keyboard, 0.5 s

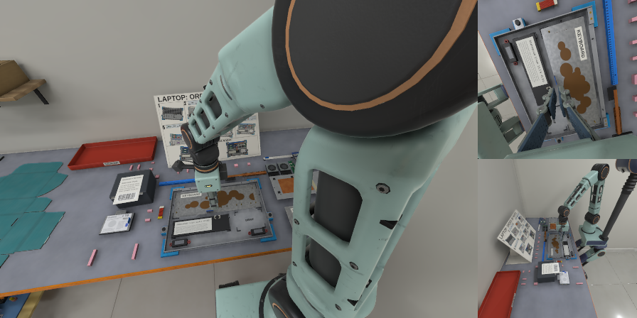R -82 515 327, 1 100 0, -14 0 99, 8. Base. Camera 1384, 0 69 72, 100 0 0

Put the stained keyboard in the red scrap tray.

> a16 f31 s3
